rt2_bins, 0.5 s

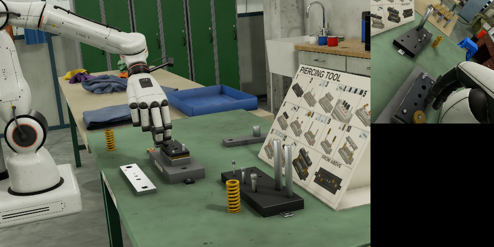R 429 -166 90, 0 1 -100, 1 -100 -1, 37, tips 21 37 176, 34 95 178, 9 95 178, -14 57 94, -30 55 84. Base. Camera 129 -1501 469, 27 93 -24, 95 -30 -9

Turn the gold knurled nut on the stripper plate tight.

0 162 137 129 128 128 128 190 131 131 128 128 128 128 128 129 128 128 128 128 128 128 128 128 128 128
